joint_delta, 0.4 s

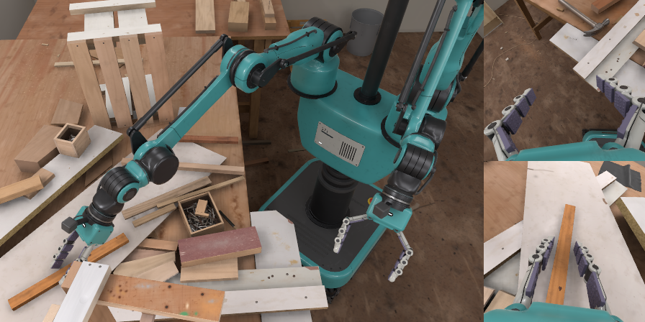R joints 3 79 111 -6 41 -170, 975 -245 49, 74 -11 -66, -17 -99 -3, 43. L joints 15 17 154 6 49 -8, 536 294 122, 66 10 -75, 15 -99 0, 116. Torso joints 83. Camera 1046 348 943, -52 -42 -75, -65 76 3

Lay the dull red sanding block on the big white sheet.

R493405518487502517505
